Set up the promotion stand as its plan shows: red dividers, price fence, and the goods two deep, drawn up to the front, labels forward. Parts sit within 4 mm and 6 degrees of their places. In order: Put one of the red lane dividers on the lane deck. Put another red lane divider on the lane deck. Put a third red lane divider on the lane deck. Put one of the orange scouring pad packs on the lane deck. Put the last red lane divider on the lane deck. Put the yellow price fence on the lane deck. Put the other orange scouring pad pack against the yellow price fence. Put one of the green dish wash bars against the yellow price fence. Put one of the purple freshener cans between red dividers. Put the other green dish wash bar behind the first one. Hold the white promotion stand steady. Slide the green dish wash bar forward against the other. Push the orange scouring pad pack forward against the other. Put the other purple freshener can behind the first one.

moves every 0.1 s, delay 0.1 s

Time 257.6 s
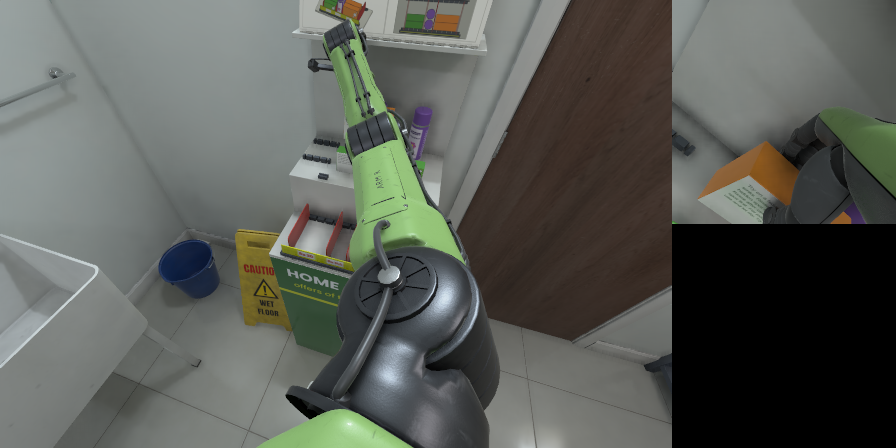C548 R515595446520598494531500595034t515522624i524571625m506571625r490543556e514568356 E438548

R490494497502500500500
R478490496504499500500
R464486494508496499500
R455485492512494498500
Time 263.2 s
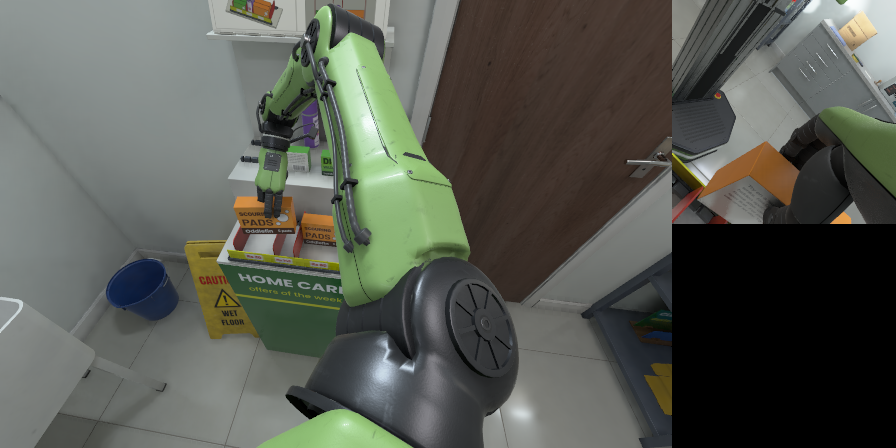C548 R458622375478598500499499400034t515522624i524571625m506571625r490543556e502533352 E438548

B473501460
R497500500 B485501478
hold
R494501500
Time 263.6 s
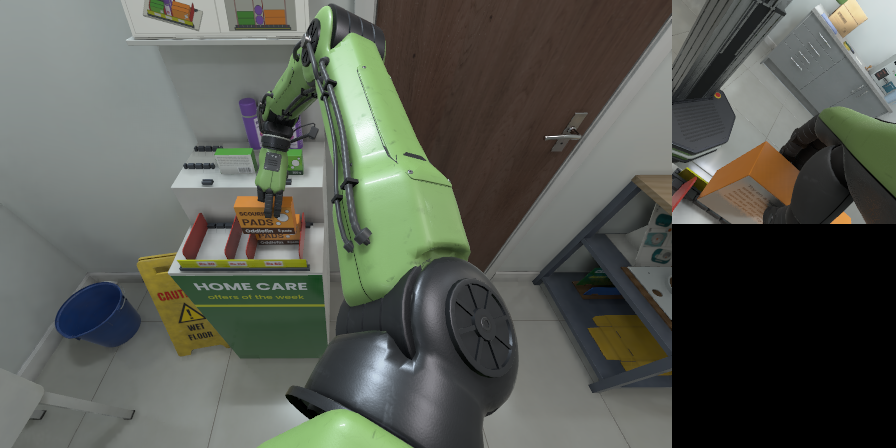C547 R458621375477597500499500400034t515522624i524571625m506571625r490543556e497533353 E438548

hold
hold
hold
hold
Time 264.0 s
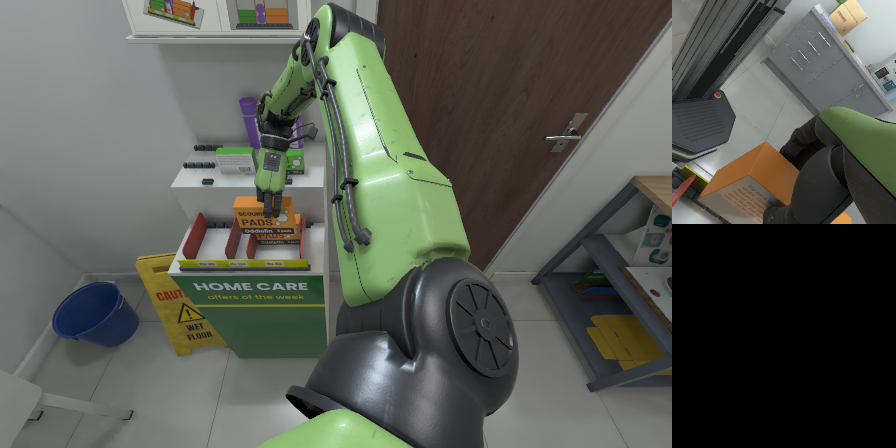C548 R458622374478598500499500400034t515522624i524571625m506571625r490543556e499532353 E438548

hold
hold
R499496501
R499492502500499500500
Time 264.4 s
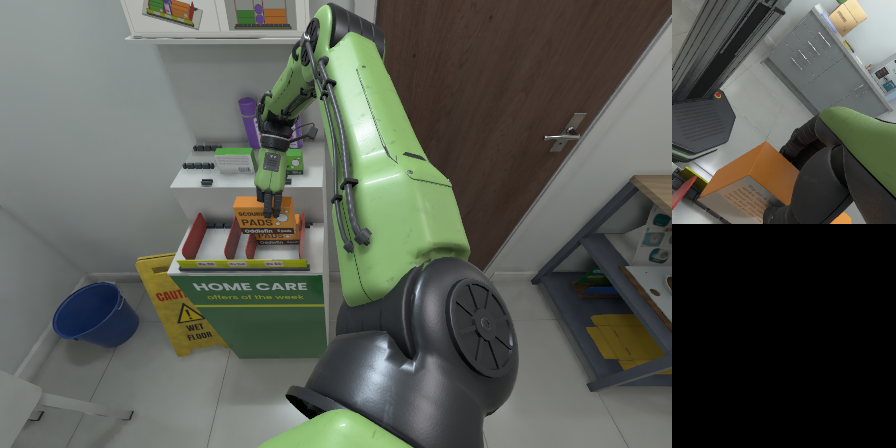C548 R458622374478598500499499400034t515522624i524571625m506571625r490543556e499532353 E438548

hold
hold
hold
hold
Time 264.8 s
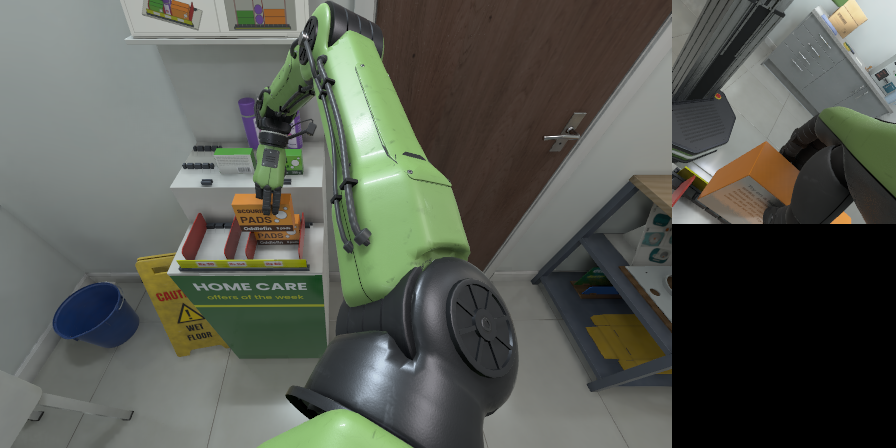C548 R458620375478598499500499400034t515522624i524571625m506571625r490543556e498532353 E438548

hold
R500503500e500503500
R500509500e500509500
R499516500e500516500
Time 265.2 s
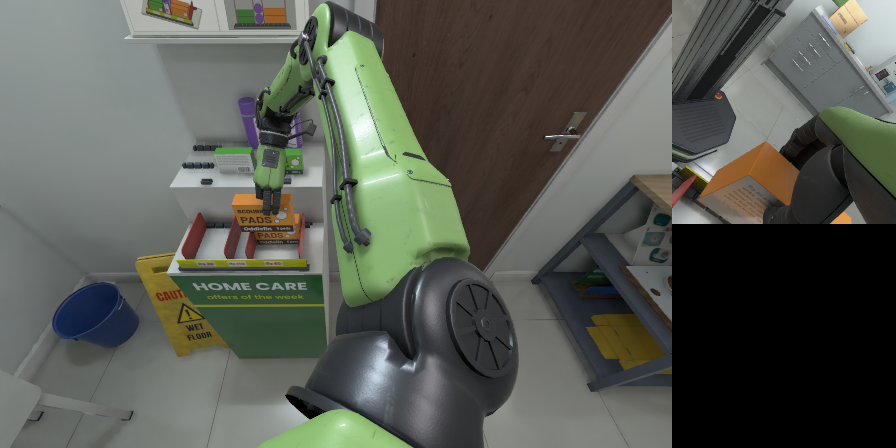C548 R458620375478598500500500400034t515522624i524571625m506571625r490543556e498531353 E438548

R499521500e500521500
R499526500e500523500
R500526500e499523500
R500525500e500523500
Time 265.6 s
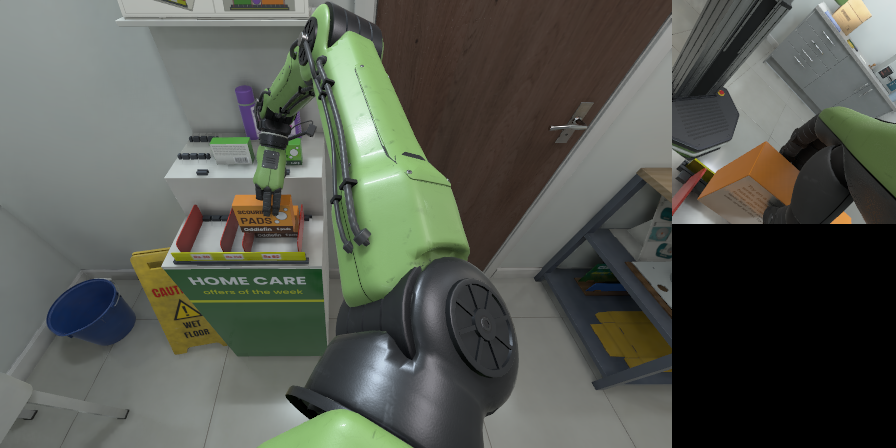C548 R458621375478598500500500400034t515522624i524571625m506571625r490543556e498531352 E438548

R499523500e500522500
R499522500e500522500
R499522500e500522500
R500522500e500522500
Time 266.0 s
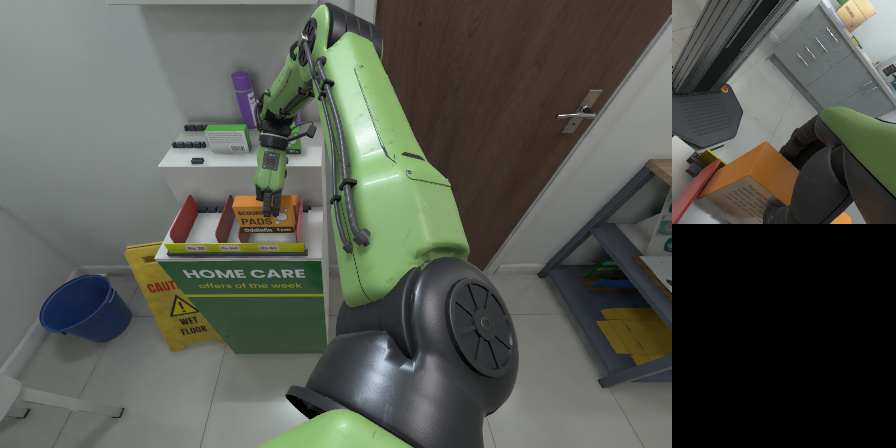C548 R458621375478598500500500400034t515522624i524571625m506571625r490543556e498532353 E438548

R500522500e500522500
R499522501e500522500
R499522501e500522500
R499519500e500521500
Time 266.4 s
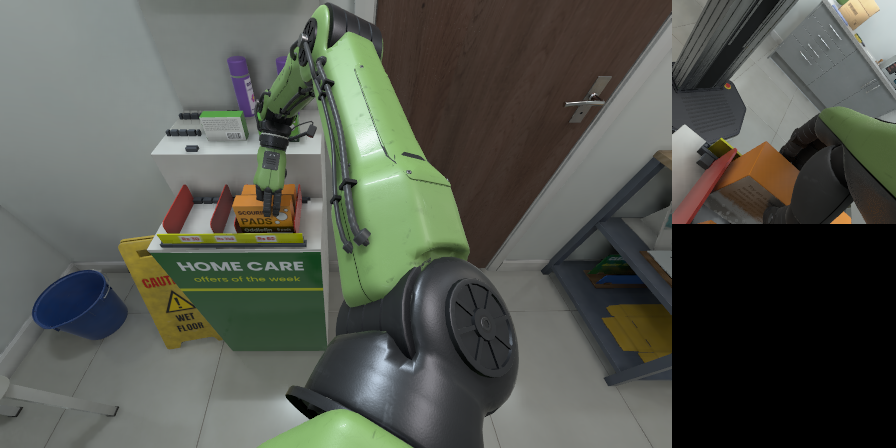C548 R458621375478598500500500400034t515522624i524571625m506571625r490543556e498531353 E438548

R500513500e501517500
R500506500e501509500
hold
hold
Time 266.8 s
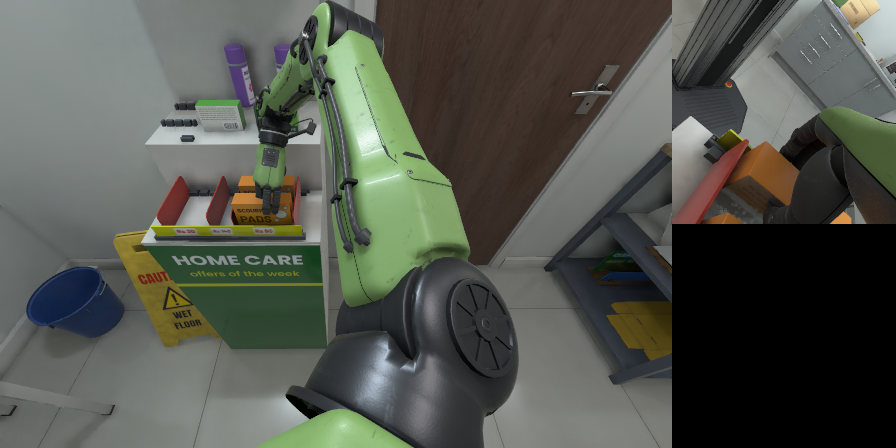C548 R458619375478598499500499400034t515522624i524571625m506571625r490543556e498532352 E438548

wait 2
Rt502518496m500492498
Rt501508499i499495499m500496499
Rt500499500i500501500m500501500
Rt500498500i500502500m500502500
Rt500498500i500503500m500503500
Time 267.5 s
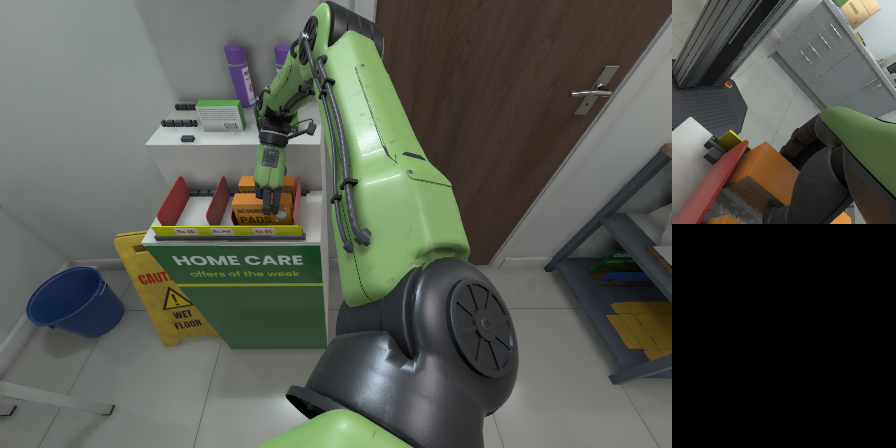C548 R458620375478598499500499400039t515519624i524573625m506573625r490543556e498532353 E438548

Rt500497500i500504500m500504500
Rt500495500i500506500m500505500r500499503
Rt500496500r500499505
Rr500499506
Rm500501500r500499506
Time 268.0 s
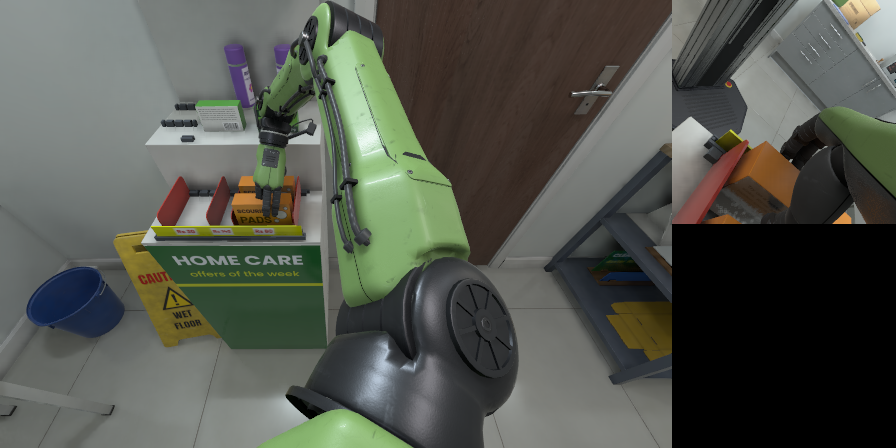C548 R458620375478598499500499400048t514515624i524578625m506578625r490542559e498532353 E438548

Rr500499505
hold
Rr500499502
hold
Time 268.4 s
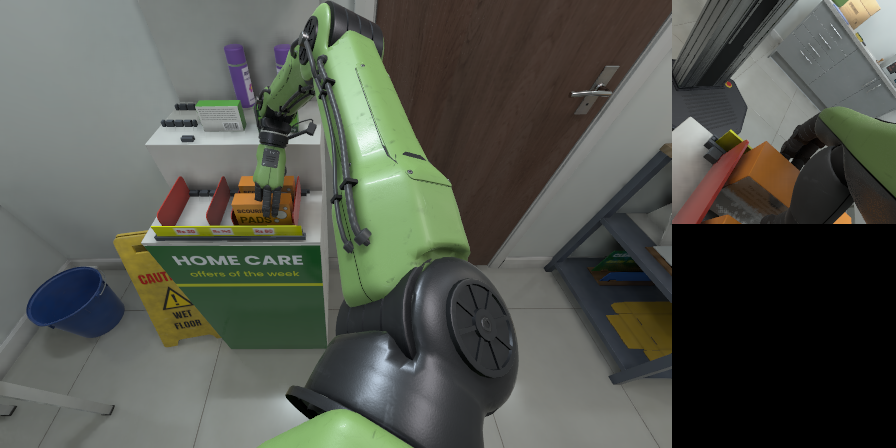C548 R458620375478598499500499400049t515514624i524579625m506578625r490540566e498532353 E438548

hold
R500499500
R500494500e500494500
R500485500e500485500
R500478499e500479500
R500474499e500476500
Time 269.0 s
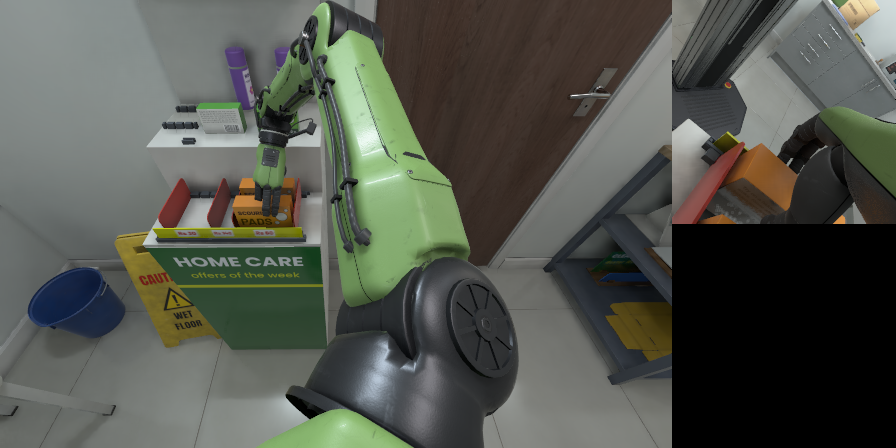C548 R458619375478598499500499400049t515514624i524579625m506578625r490540566e498530352 E438548

R500473499e501476500
R500476499e500477500
R500482499e500479500
R501490499e499487500
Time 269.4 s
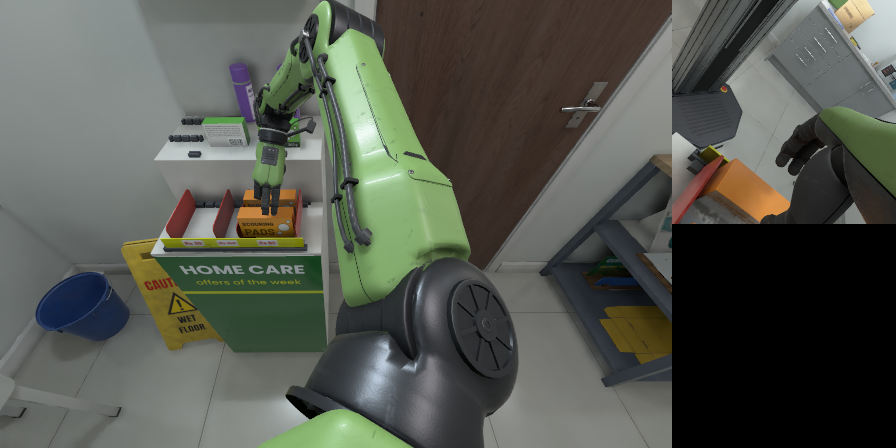C548 R457619375478598499500499400049t515514624i524579625m506578625r490540566e498530352 E438548

hold
hold
R499500501
hold
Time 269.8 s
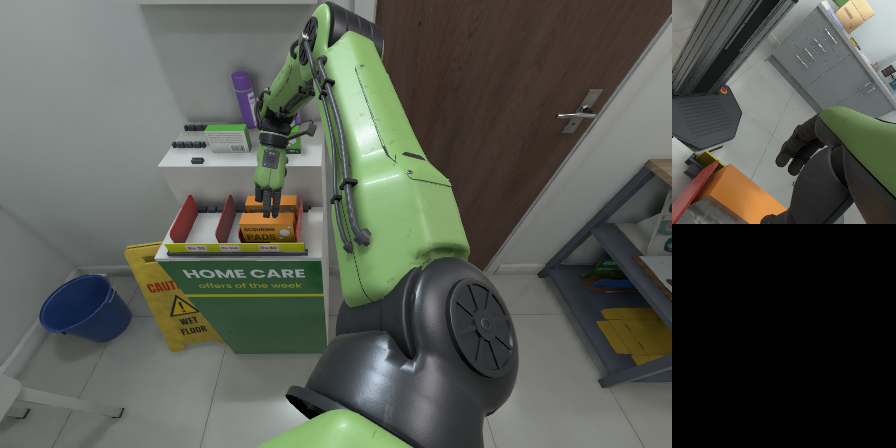C548 R458620375478598499500499400049t515514624i524579625m506578625r490540566e498532353 E438548

hold
B503500505
B512500519
B523501534
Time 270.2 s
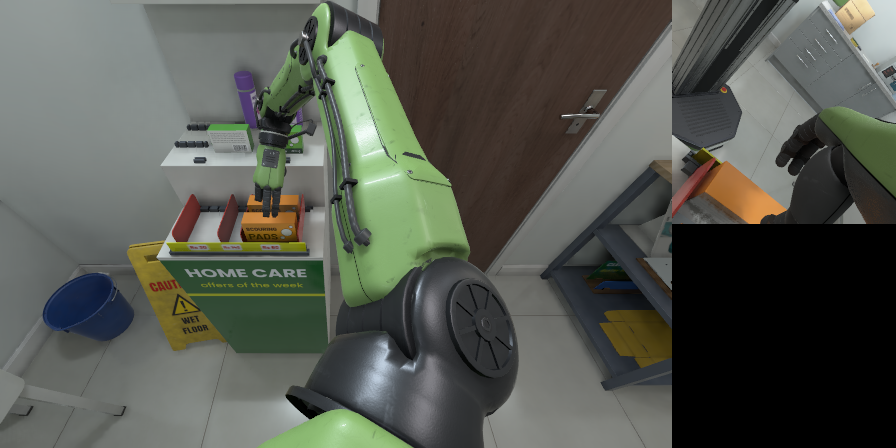C547 R457620375478598500500500400049t515514624i524579625m506578625r490540566e499532353 E438548

R494501500 B532501544
B538501549
B541501554
B539501554
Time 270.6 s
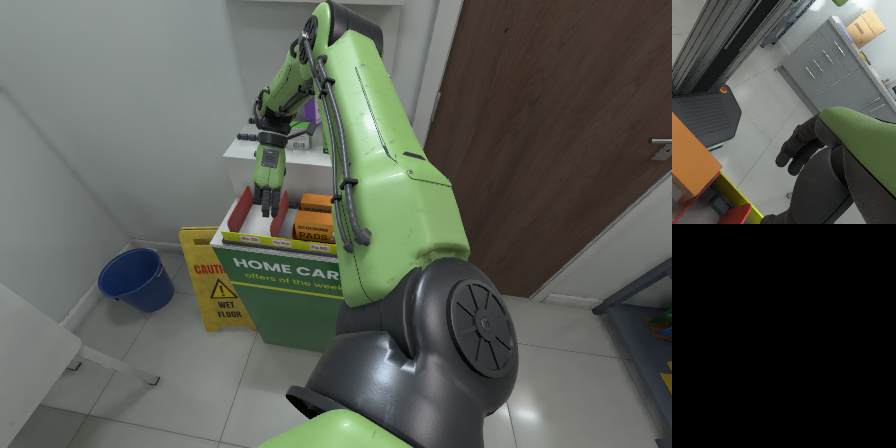C548 R457620375478598499500499400049t515514624i524579625m506578625r490540566e498532352 E438548

R500500499 B534501548
B525500536
B514499519
hold
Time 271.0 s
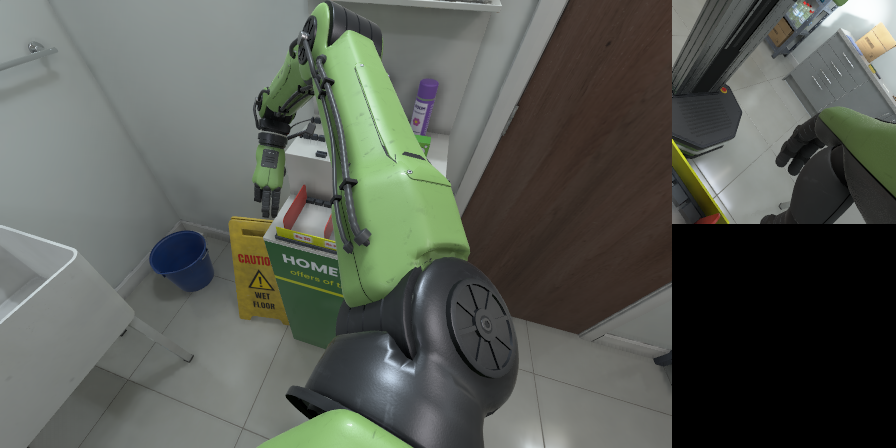C548 R458620375479598500500500400049t515514624i524579625m506578625r490540566e500532352 E438548

R506498500
hold
hold
hold
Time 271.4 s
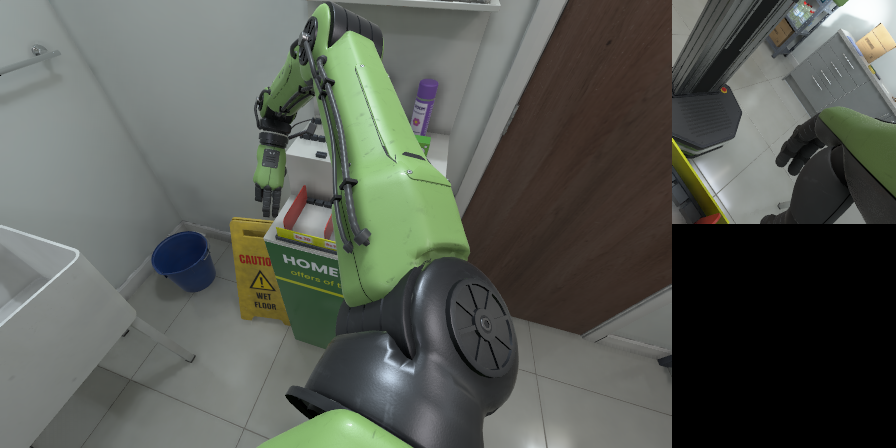C548 R458620375478598500500500400049t515514624i524579625m506578625r490540566e498532353 E438548

hold
hold
hold
hold
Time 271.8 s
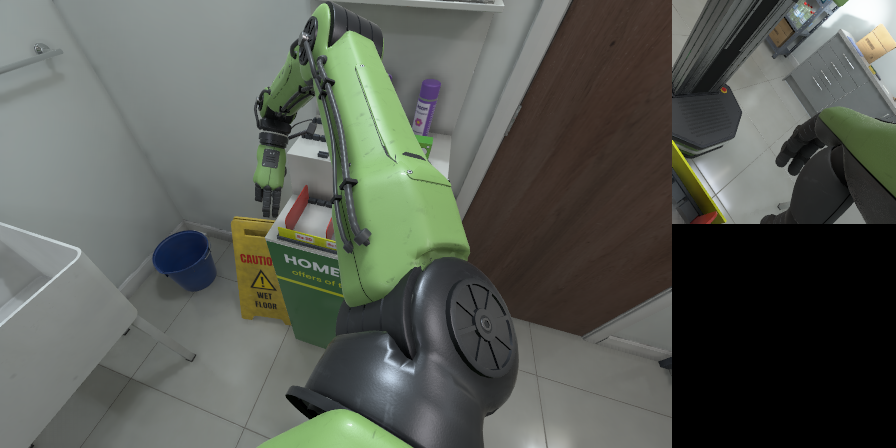C548 R458620375478598500500500400049t515514624i524579625m506578625r490540566e498532353 E438548

hold
R496494512504504505500t500496500i500505500m500505500 B500500500
R493488525509509511500
R492482536513514515500
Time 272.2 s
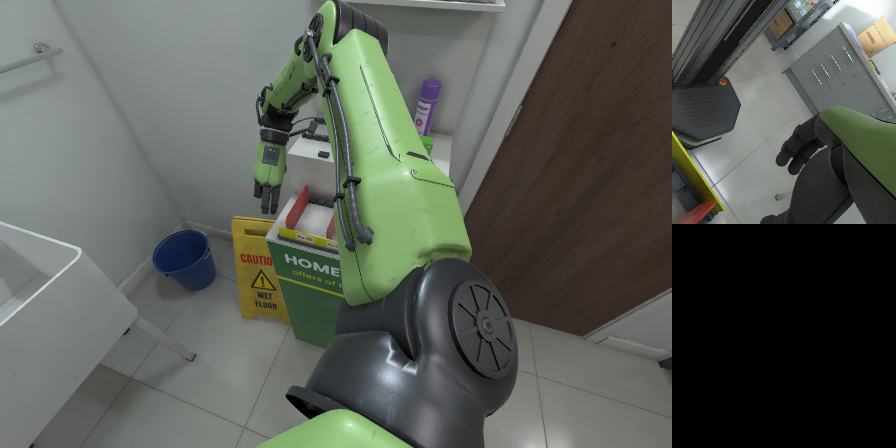C548 R457618379474596505496504400053t515513624i524581625m506581625r490540566e500531353 E438548

R492478544516517518500i500501500
R493474548516519520500
R495473549516520520500
R498471549515521519500
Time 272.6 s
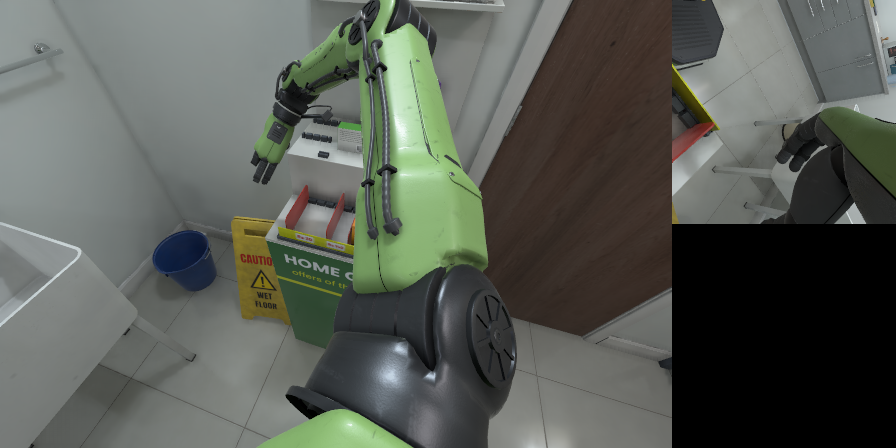C548 R452606402453579539463522410058t514511624i524583625m506583625r490540566e518530353 E438548

R501470548514522519500
R505471547513523519500
R509471546512523518500
R513472544510524518500
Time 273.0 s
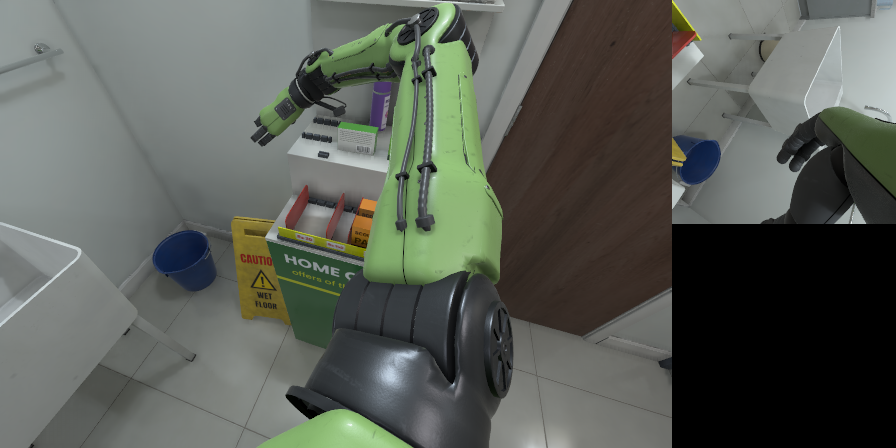C548 R454594421452558565433523430058t515511624i524583625m506583625r490540566e528533352 E438548

R516473542509525519500
R520475540508525519500
R523476537507525518500
R525479535506526517500
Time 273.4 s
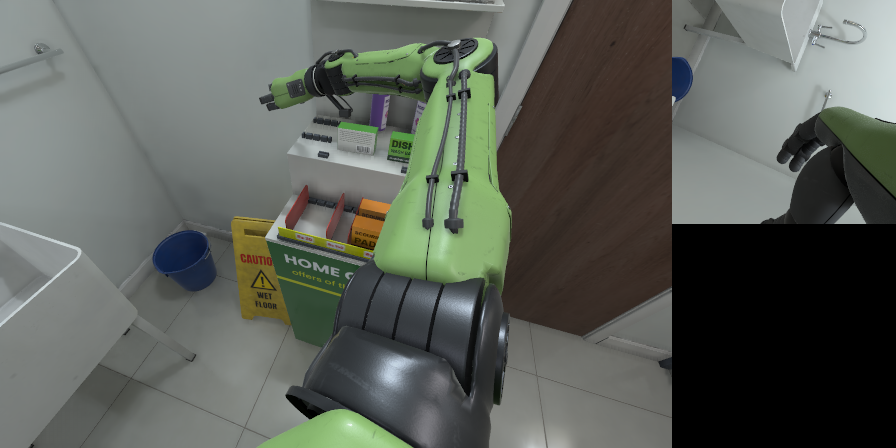C548 R462581440467537587408507462058t515511624i524583625m506583625r490540566e539541351 E438548

R528482532504527517500
R530485528503527518500
R532489525501527518500
R533493521500526517500
